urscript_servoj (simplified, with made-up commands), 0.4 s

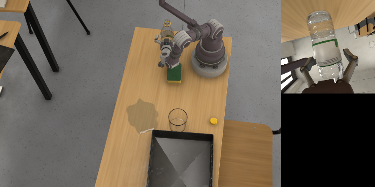R joints 0 60 -6 114 61 40 100, 94 -189 100, -63 -68 -37, 73 -68 0, 84. Camera 827 681 1546, -27 -43 -86, -78 62 -6
servoj([-0.0005, 1.0488, -0.1120, 1.9842, 1.0650, 0.6937, 1.7503])
rq_move(22)

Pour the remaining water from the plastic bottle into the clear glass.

servoj([0.0066, 1.0384, -0.1084, 1.9994, 1.0588, 0.6814, 1.7628])
rq_move(92)
